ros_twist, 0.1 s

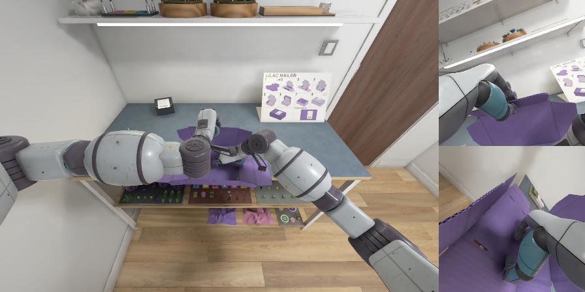R 684 -45 825, 32 1 -95, 2 100 2, 29, tips 24 24 134, 24 93 135, 9 54 93. L 706 14 1053, 68 -21 -70, -73 -16 -66, 0, tips 20 -45 153, 32 -60 154, 6 -66 155. Base. Head 0 45. Camera 192 0 1448, 71 0 -70, 0 -100 0

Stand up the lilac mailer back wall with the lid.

right_twist: {linear: {x: 0.000, y: 0.000, z: 0.000}, angular: {x: 0.00, y: 0.00, z: 0.00}}
right_gripper: {position: 0.040}
right_thumb: {thumb_x: 0.000, thumb_y: 0.000, thumb_z: 0.000}
right_index: {index_x: 0.000, index_y: 0.000, index_z: 0.000}
right_middle: {middle_x: 0.000, middle_y: 0.000, middle_z: 0.000}
left_twist: {linear: {x: 0.208, y: -0.013, z: -0.008}, angular: {x: -0.01, y: 0.54, z: -0.17}}
left_gripper: {position: 0.000}
left_thumb: {thumb_x: -0.040, thumb_y: 0.150, thumb_z: 0.068}
left_index: {index_x: 0.020, index_y: -0.100, index_z: 0.050}
left_middle: {middle_x: -0.003, middle_y: -0.050, middle_z: 0.027}
cmd_vel: {linear: {x: 0.000, y: 0.000}, angular: {z: 0.00}}
head: {pan: 0.00, tilt: 0.00}
